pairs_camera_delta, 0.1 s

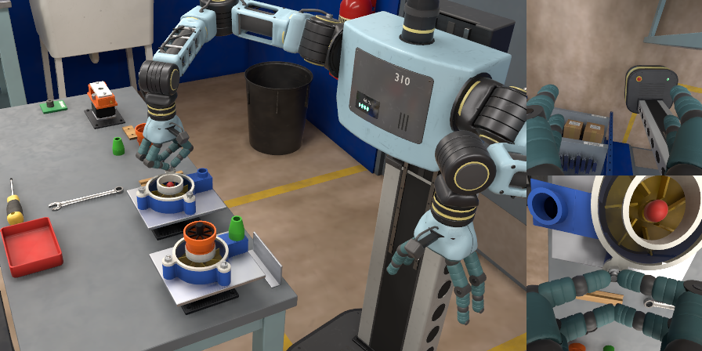R -221 -18 1381, -3 84 54, -76 33 -56, 5, tips 19 -11 109, 19 10 109, -19 5 107, -19 -5 107. L 261 168 930, -3 84 54, -64 -43 63, 112, tips 19 66 131, 19 -66 131, -19 -66 131, -19 66 131. Base. Camera 1682, 3 -84 -54

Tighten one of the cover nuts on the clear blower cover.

R: position x=+1 y=+1 z=+3 rotation rx=+0.3 ry=+4.8 rz=+2.8 grip=-5 thumb thumb_x=+0 thumb_y=+12 thumb_z=-9 index index_x=+0 index_y=-17 index_z=-14 middle middle_x=+0 middle_y=-12 middle_z=-10 ring ring_x=+0 ring_y=+12 ring_z=-10 | L: position x=+0 y=+0 z=+0 | base forward=+0 left=+0 turn_left=+0.0
